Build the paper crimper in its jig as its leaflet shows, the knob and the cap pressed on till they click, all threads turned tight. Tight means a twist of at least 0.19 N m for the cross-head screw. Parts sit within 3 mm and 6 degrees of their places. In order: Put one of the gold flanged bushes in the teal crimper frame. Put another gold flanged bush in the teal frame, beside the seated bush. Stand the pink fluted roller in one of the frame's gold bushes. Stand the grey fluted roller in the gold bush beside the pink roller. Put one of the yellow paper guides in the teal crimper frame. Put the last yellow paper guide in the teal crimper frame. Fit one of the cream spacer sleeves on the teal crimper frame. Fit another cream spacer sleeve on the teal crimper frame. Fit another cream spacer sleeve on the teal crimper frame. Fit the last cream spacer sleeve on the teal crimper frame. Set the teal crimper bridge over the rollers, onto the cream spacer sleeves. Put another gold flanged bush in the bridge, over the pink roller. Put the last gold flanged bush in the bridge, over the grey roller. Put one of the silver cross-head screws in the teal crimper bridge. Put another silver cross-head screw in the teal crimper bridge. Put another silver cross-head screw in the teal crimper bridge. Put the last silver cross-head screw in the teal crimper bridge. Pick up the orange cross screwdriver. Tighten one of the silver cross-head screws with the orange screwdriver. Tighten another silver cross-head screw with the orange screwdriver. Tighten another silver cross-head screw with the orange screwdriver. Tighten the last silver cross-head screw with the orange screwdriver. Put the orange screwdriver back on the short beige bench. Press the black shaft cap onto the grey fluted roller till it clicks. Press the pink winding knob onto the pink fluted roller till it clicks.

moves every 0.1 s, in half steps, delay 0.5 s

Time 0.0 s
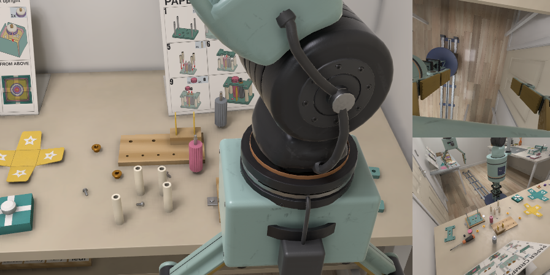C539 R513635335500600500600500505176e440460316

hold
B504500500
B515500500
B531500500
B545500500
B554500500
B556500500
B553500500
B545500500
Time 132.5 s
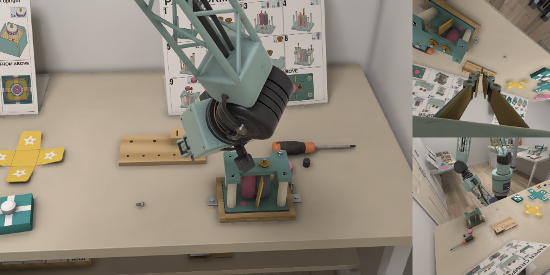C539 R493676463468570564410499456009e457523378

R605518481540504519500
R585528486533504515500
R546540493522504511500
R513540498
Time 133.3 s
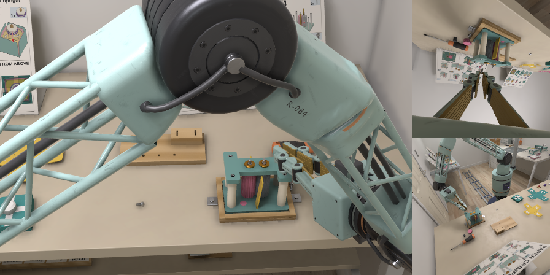C539 R535679455457525586411500455009e500565365

hold
R500506500
R503512499
R503516499
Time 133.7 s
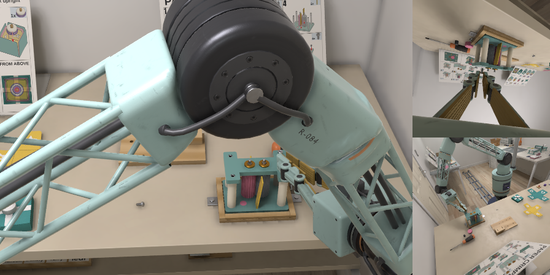C539 R535682455459524588410500457009e501567365

R501516498
hold
R500504500
hold
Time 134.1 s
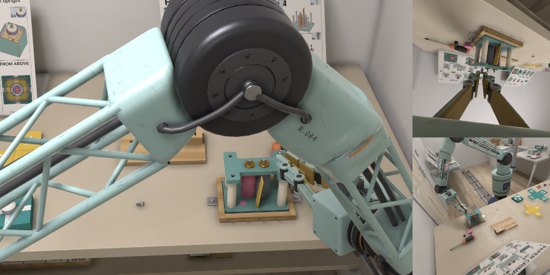C539 R535683455458524587410500457009e502568365

hold
R500500500500500500510
hold
hold
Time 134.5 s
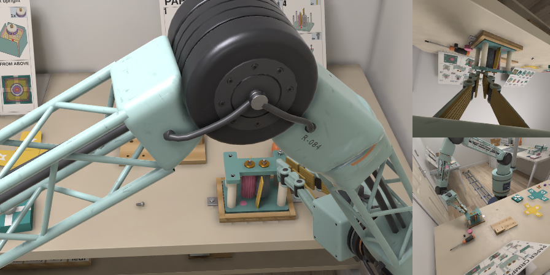C539 R535686455458524588410500457009e503570365

hold
hold
hold
R500482500
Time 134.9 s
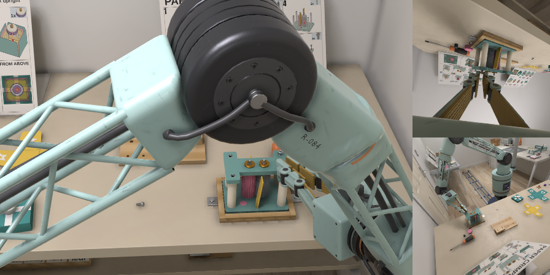C539 R535686455458524588410500457016e503570366

R497464501498496499500
R483454501490476494500
R470462503479456488500
R465478505474444482500
R463488503476440478500
R464498502478438478500
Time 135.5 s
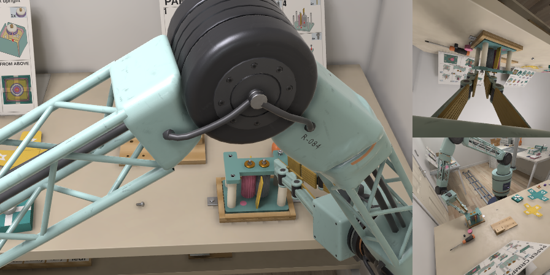C539 R535683455458524588410500457020e501567365

R461498502480438474500
R461500502483440474500
R461498502485440470500
R462500501488438469500
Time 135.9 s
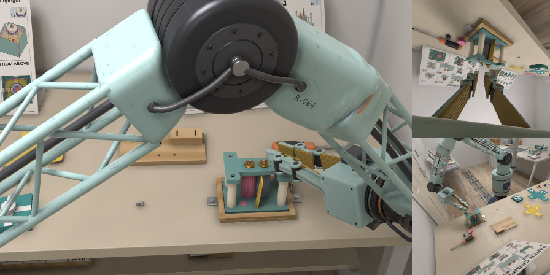C539 R529677455438540568426500433020e497564375

R462498501491438469500
R464500502493438468500
R464500502497438466500
R465500505500438465500
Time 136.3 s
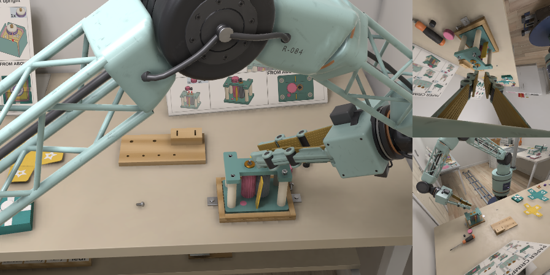C539 R522676455426559533459501409020e491563390

R464498502504440465500
R466500503506440466500
R464498502511438467500
R467500504514440469500
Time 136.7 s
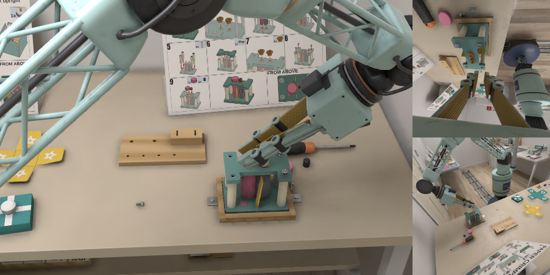C539 R515676456434575501500501400020e478556403

R466502503516440470500
R466508503519442472500
R464510506524440475500
R466512503527440479500
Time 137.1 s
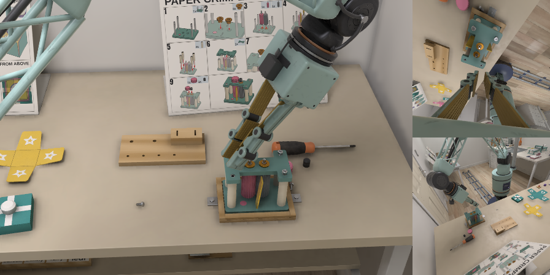C539 R507676456456588482540502408020e460542409

R463512503525440482500
R463514503522440487500
R460516504519438492500
R460520504514436499500
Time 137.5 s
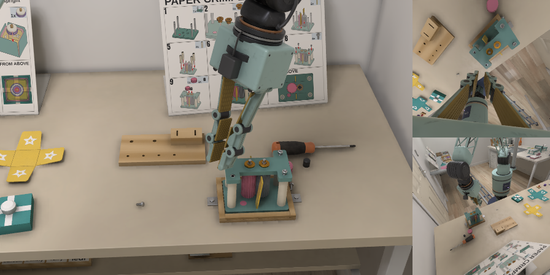C539 R500678457482596481574501433020e443527407

R460520504512436500500
R460522504506436501500
R459522503503436502500
R460522504503436502500
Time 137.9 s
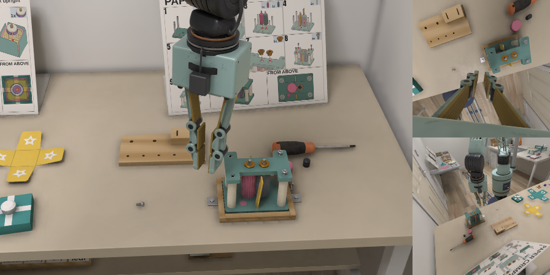C539 R493681458498600493596500471020e431517401

R460522501502436501500
R459522503502434501500
R457524505501434503500
R460524504501434503500
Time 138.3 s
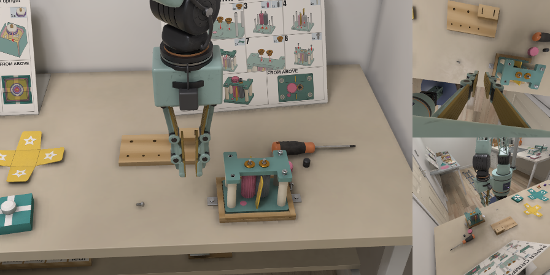C539 R484685458501600499598500518020e428515401

R460524501499436502500
R459524503500436500500
R460522504500436500500
R467518501501446503500
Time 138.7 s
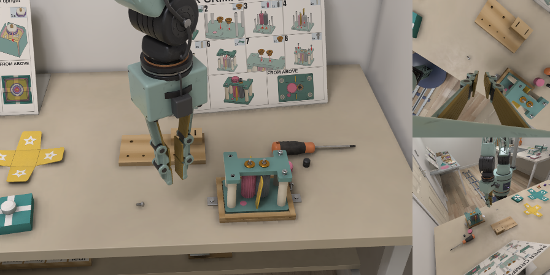C539 R476690459501600500580499561020e425515403

R476512502501462503500
R487508502501480503500
hold
hold
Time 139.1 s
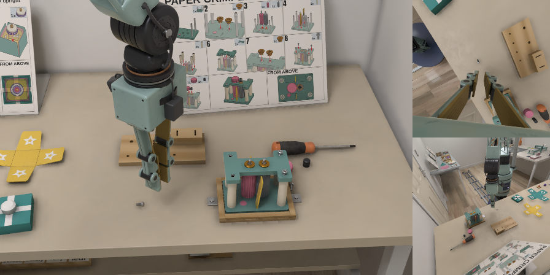C539 R468695460501600500544500590020e423516406

R501500498500502500500
hold
R500500500
R500500500
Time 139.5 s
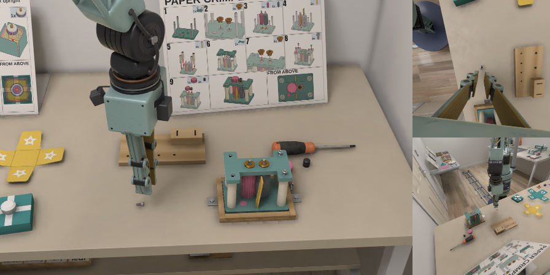C539 R463697460500600500520500598020e422516408

R500512500
R500528500500498500500
R500546500
R500554500
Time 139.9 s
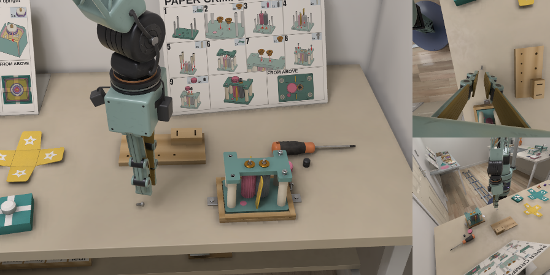C539 R464697460500600500521500598020e422516407

R500550500
R500540500
R500524500
R500514500
hold
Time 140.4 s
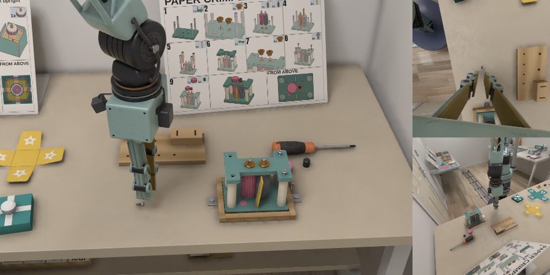C539 R464704460500600499520501598020e426520412

R500502500500500500490
R500502500500500500481
hold
hold
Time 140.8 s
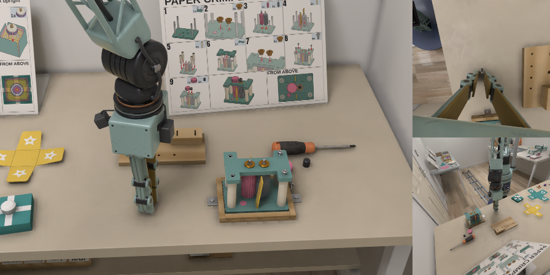C539 R464712460500600499520501598020e428524416

hold
hold
R498498499
R498480499
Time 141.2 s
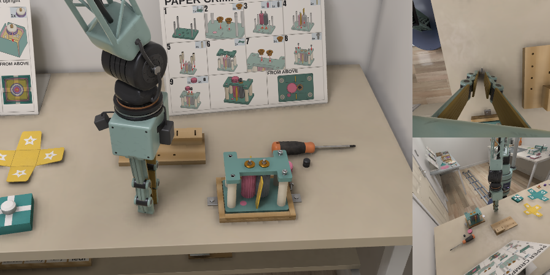C539 R464712460500600500520500598013e428524416

R500458500
R500444500
R500448500
R500468500
hold
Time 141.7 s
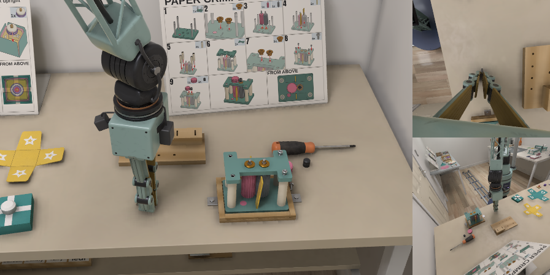C539 R463711460500600500520500598009e428523415

hold
hold
R508494502500498493500
R516488505498498485500
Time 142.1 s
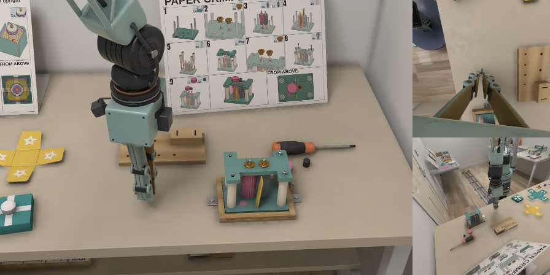C539 R463701460500600500520500598009e423517409

R525480508496500476500
R532476510492502470500
R535474512491500464500
R537472513492500463500
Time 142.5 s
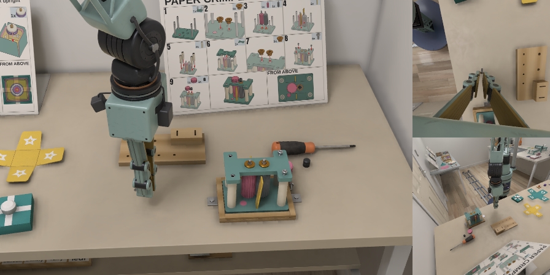C539 R464701460500600500520500598009e423517409

R537472513491500460500
R538470514491500460500
R542468516490500454500
R548464517489500452500
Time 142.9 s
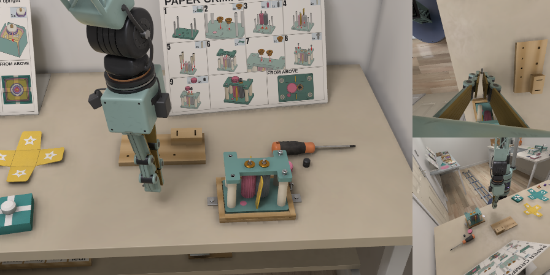C539 R469697462515599497520500598009e417515410

R554458518489500444500
R562454521487500436500
R567456524485500431500
R568460527485500428500
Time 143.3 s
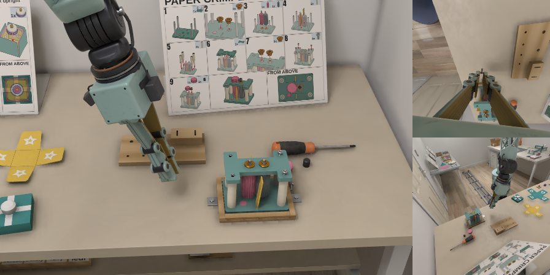C539 R477691464539592492520500598009e410516415

R563474526485500431500
R558486523486498433500
R549504520487498443500
R530524513493498461500
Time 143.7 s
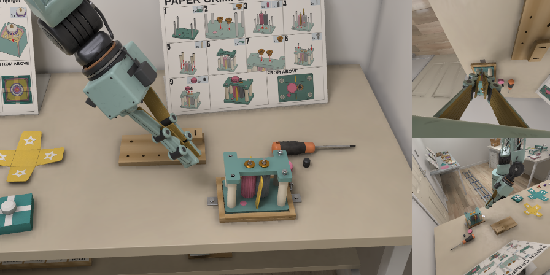C539 R488682467568572485521500598009e406522427

R510532506496498479500
hold
R500508500
hold
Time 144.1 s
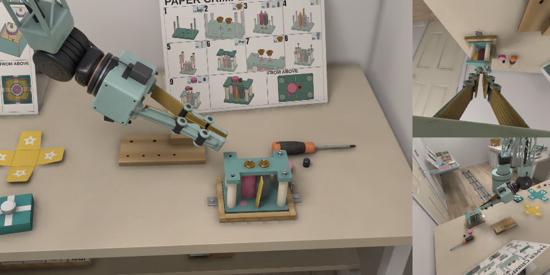C539 R501678472591537480521501598009e408541447

hold
R500506500
R498512499
R498516499
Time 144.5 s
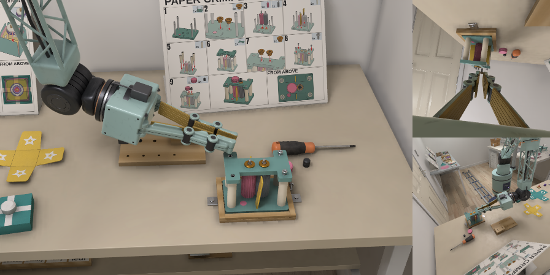C539 R504682473595524480520500598009e410550455

R500514500
R500510500
hold
hold
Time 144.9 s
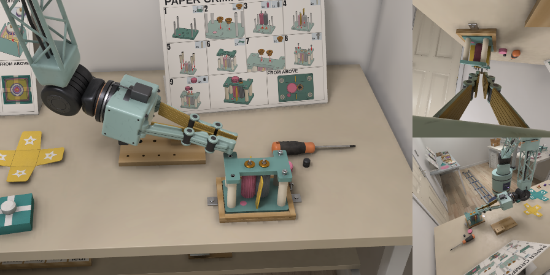C539 R504683473595525480521500598009e410550455

hold
R500500500500500500510
hold
hold
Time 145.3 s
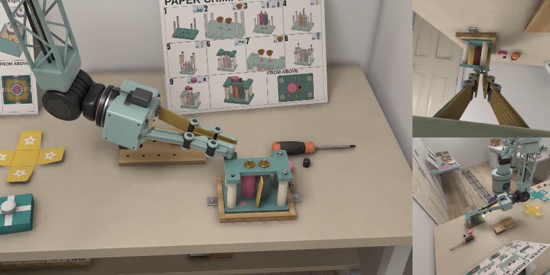C539 R504685473595524480521500598009e411552456

hold
hold
hold
hold
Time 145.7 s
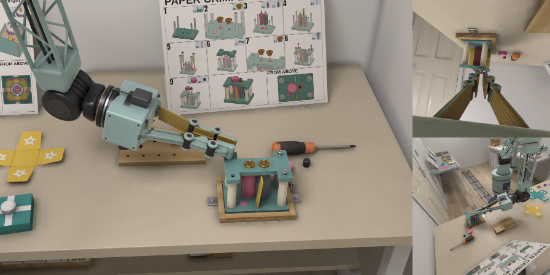C539 R504685473595525480521500598010e411552456

hold
R500482500
R503466499501500503505
R512458500503500518500
R523464500507498535500
R533470499511496548500
R535484500512492558500
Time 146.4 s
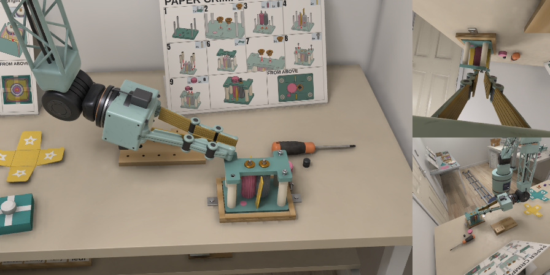C539 R504685473595524480520500598020e410552456

R537492501512492561500
R534494502512492558500
R530496504511492551500
R526496504509492543500
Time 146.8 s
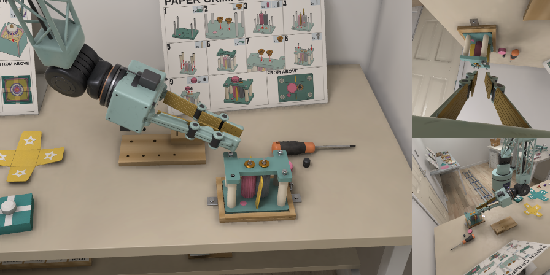C539 R508677473589542482520501598025e411536440

R522498502508494537500
R522498502507494535500
R521500501507494535500
R521502501506496534500
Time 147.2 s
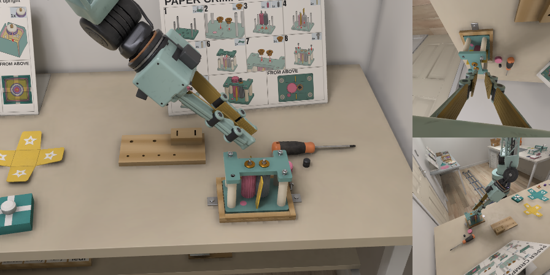C539 R514676473567573488516501599025e418522420

R521502501506496534500
R521502501505496535500
R526502499505494538500
R534504502507494544500
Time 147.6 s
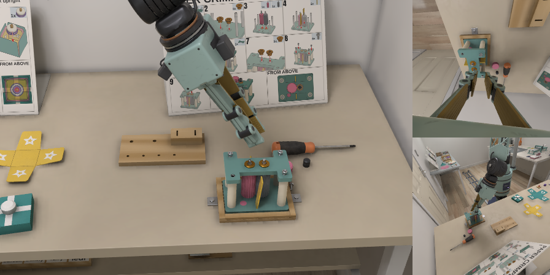C539 R519676473548587493512501599025e425520412

R555504502506490545500
R581504504504484540500
R591522503502482527500
R581550502502486513500
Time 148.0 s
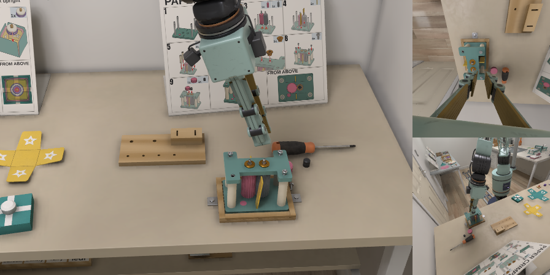C539 R523675474527596496509501600025e435523408

R551574500502492504500
R523588500
R505584499
R498566499
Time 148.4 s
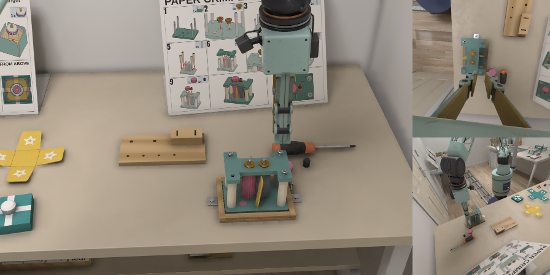C539 R537676475501600499499501600025e455537409

R497542498
R498518499
hold
hold
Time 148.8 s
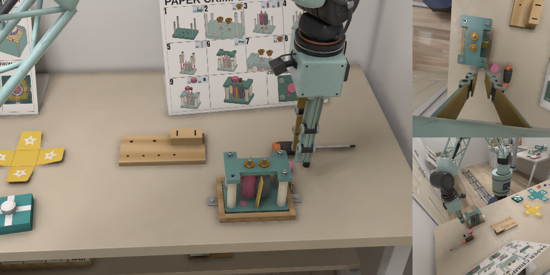C539 R544692475498600500495500600025e465548412

hold
R500514500
R500526500500498500500
R500542500
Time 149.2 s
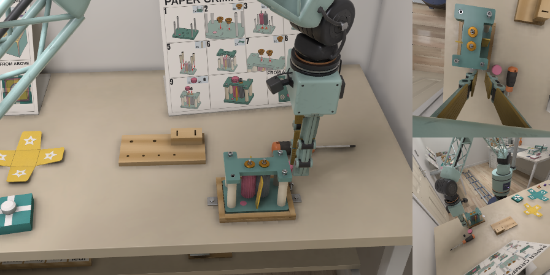C539 R544697475500600500495500600025e466550413

R500546500
R502542501
R501532498
R501520498
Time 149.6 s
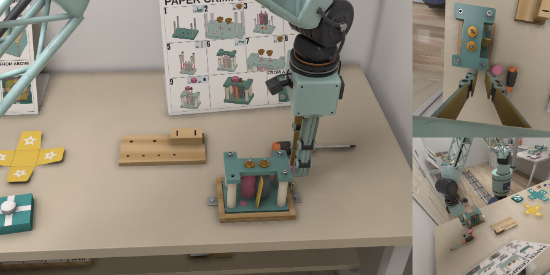C539 R544700475500600500495500600025e466551414

R500518500
R499514502
R500510500
hold
